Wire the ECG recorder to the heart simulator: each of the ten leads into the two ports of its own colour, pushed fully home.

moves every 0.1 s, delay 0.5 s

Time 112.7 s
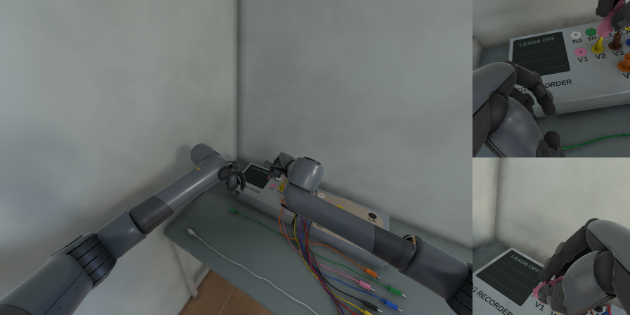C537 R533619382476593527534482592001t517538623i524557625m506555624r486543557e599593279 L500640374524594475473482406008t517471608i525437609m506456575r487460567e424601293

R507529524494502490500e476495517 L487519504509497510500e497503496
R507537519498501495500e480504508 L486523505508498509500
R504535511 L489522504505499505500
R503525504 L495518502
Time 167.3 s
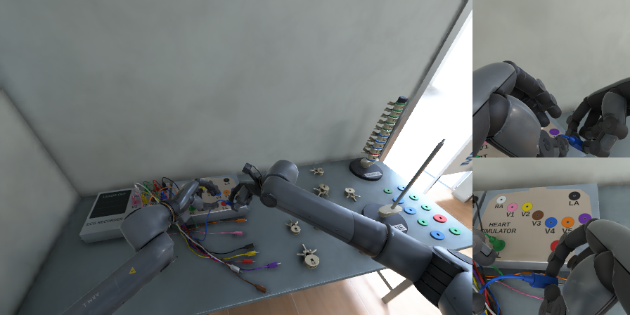C537 R494633354437570467495539592000t517534607i525557609m506545563r486543557e592596284 L482618349567568530508534406022t517473623i525433624m506434624r487459566e398615242

hold
L505505501502502500500
L509510503503504500500
L512513504504504500500
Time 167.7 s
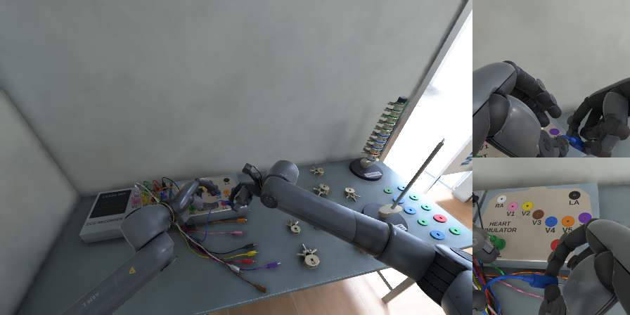C537 R494632354437570467495539592000t517534607i525557609m506545563r486543557e593595284 L482618349567568530508534406022t517473623i525433624m506434624r487459566e398615242

L513513505504504500500
L514514504
L513513504t500498500i500502500m500502500
L510510502t500496500i500504500m500504500
L506506501i500504500m500504500
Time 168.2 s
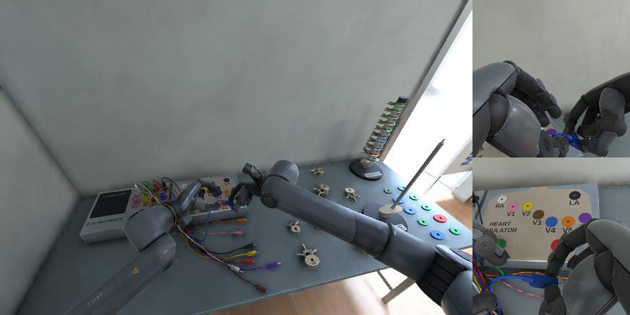C537 R494632354437570467495539592000t517534607i525557609m506545563r486543557e593595284 L484621350568567529504537407022t517473623i525433624m506434624r487459566e400617243

Lt500496500i500505500m500504500
Lt500496500i500505500m500505500
Li500505500m500505500
Lt500496500m500499500
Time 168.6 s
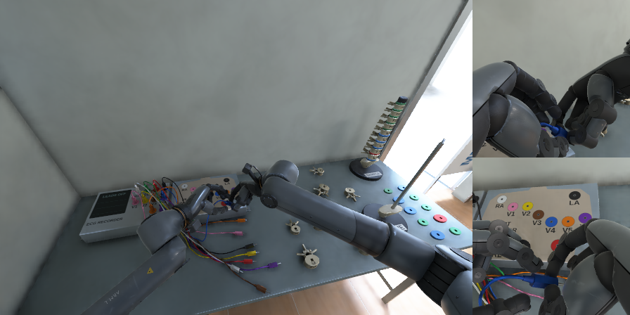C537 R494632354437570467495539592000t517534607i525557609m506545563r486543557e593595284 L491627352569566529501539408019t517471623i525435625m506436624r487459566e405620244

Lt500498500i500501500m500502499
Lt501488496i500506498m500507497r500500498
Lt502479491i499511495m500513494r500500497
Rt502509496i499492495
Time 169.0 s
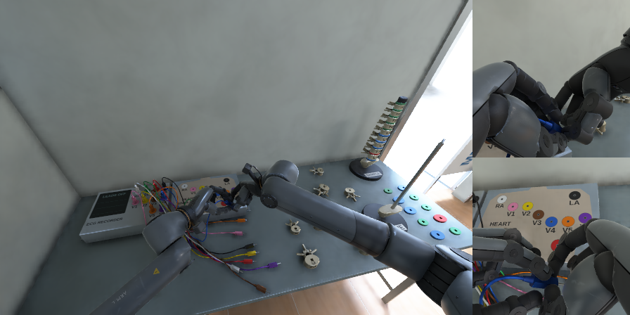C537 R494632354437570467495539592000t517534607i525557609m506545563r486543557e593595284 L491628352569566529502539408010t517467623i525440625m506440625r487459566e406620244

R499499500t501503499i500497499 L499498500t502480492i499510496m500514494r500500497
R499499499t500499500i500501500 Lr500500497
R499499499t500498500 L498498499
Rt500498500i500502500 Lm500513494r500500497
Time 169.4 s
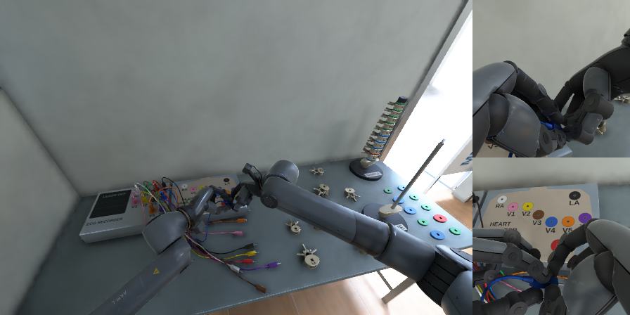C537 R494632354437570467495539592000t517534607i525557609m506545563r486543557e593595284 L491628352569566529502539408004t517462623i524444624m506440625r487459565e406620244

R501500500t500498500i500503500
R503499501t500494501i501507500m500499502r500499502
R507497503t500494500m500499505r500499505 Lr500499498
R510496505t500497500m500500506r500499505
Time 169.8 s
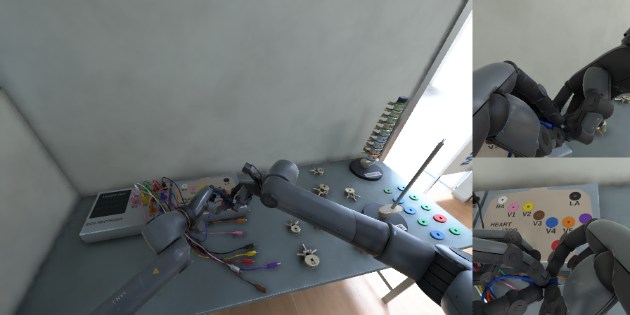C537 R494632353437570467495539592002t517533607i525558609m506545563r486543557e593595284 L491627352569566529502539408003t517462623i524445624m506441625r487459561e405620244

R512496505i500501500m500500506r500499505 L500500500
R511496505m500500506r500499505 Lr500499499
R507497503m500499505r500499504
Rr500499503
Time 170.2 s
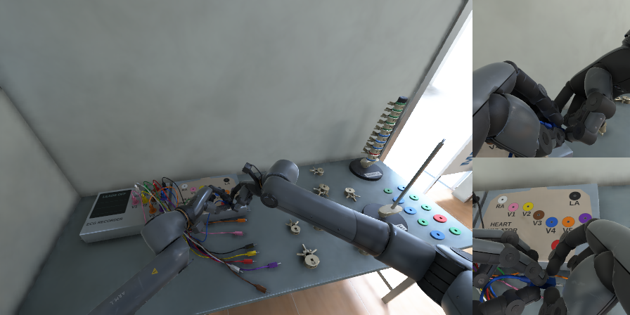C537 R495631354437570467495539592010t517528608i526564609m506544565r487542559e594594284 L491627352569566529502539408003t517462623i524445624m506441625r487459559e405620244

hold
Rm500500501
R501501499t501502500i500498500 L499499501500500501500
R505505494501500498500t501503499i500497499m500501500 L495495506499500503500e491492511
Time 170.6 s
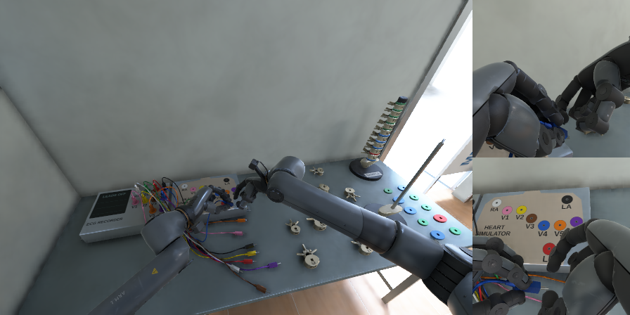C537 R500630356437570467495539592011t517527607i526565609m506544573r487541565e595593283 L490627352569566529502539408003t517462623i524445624m506441625r487458557e405620244

R508509489502500495500t500502500i500499500 L491491513498499506500e487486520
R509512486504501491500t501503499i500497498m500500499r500500499 L491491519497498510500e489484529
R509511486506501488500t500500501i500501500m500499500r500500501 L493494521495497514500
R508511488506502487500r500500501 L495496521495496516500
R507509489506502487500m500500501 L497497519495496516500t503478491m500514493
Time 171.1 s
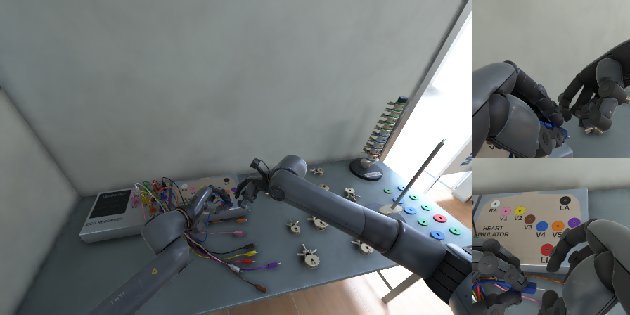C537 R501631355438571468496538592008t517529607i525564609m506544575r487540567e596593282 L490627353568568529501539408003t517462623i524445624m506441625r486458557e404619246

R506509490506501487500i500500501 L498498517495497516500t503479491
R505508490506501487500r500500499 L498499517495497516500t503477490i499510496m500515493
R504508491506502487500 L499500517494496516500t504474487i499512495m500517491
R504509491506502487500 L499501517494496516500t503480492i499509497m500513494r500499499
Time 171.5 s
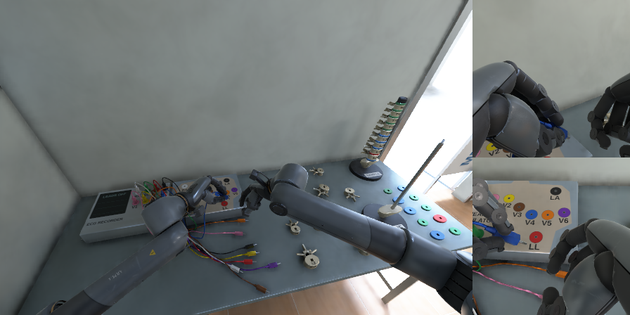C537 R505636350450583475503531595007t518530608i525563608m506543574r487540567e599593280 L486624361553581527498533406003t517462623i524445624m506441625r486458557e401612260

R504509491505501487500 L499503517495497516500t503477490i499511496m500515492
R504510491505501487500 L499504517495497516500t502479491i499510496
R505511491506502487500 L499505520495497516500t502480492i499509496m500513493
R506513490506502487500 L498509522495497516500t502477490i499511496m500515493e520485527
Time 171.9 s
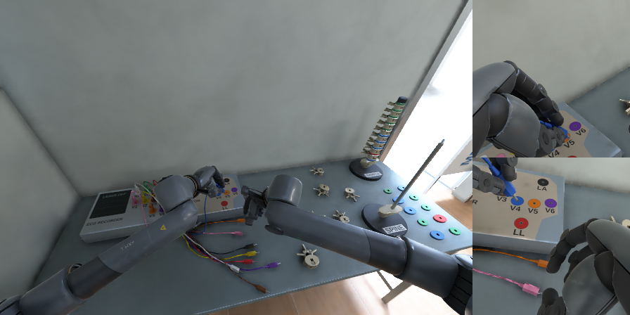C537 R508640346464592483510522597008t517529608i525563609m506544575r487540567e599594279 L484625368534591523496526403003t517462622i524445624m506441625r486458557e404607274

R507518488506501487500e495504502 L498519525496497513500t502479491i499510496m500514493e520489522
R507522487505501489500e496505499 L497527527498498508500t503475489i499511495m500516492e519495514
R506522491503501493500e498506496 L497528519499499504500t503472487i499513494m500517491
R504519495e499505496 L498522508500500501500t504471486m500518490
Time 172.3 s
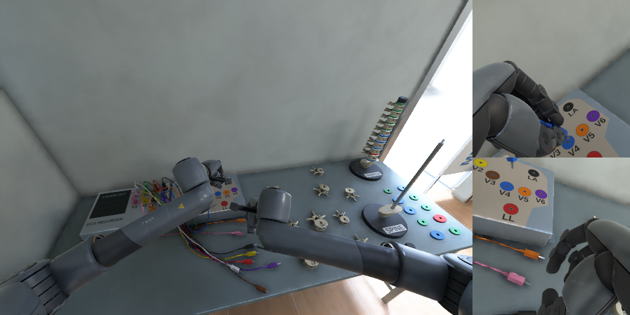C537 R511645342485599493517510598008t517529608i525563609m506544575r487540566e596596280 L482627377507599515496516401003t517462622i524445624m506441624r486457556e411601286

R501511497 L500513501
L500505500t503477490i499510496m500515492
R500500499 Lt502481492i499508497m500513493
hold
